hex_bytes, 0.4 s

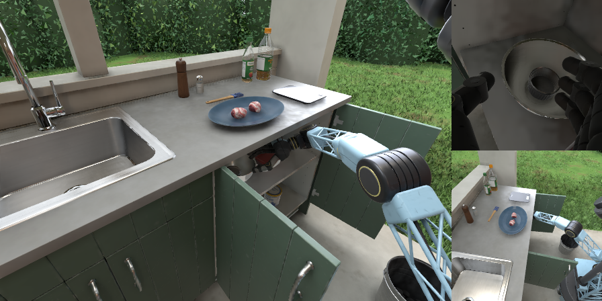R 139 608 850, -89 45 -7, -12 -10 99, 94, tips 0 -60 176, 30 58 178, 0 58 178, -30 58 178. Camera 764, 1 55 84, 100 -1 0

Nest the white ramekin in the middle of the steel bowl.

73C56E5648B273781A61D800800800800800800800800800800800800
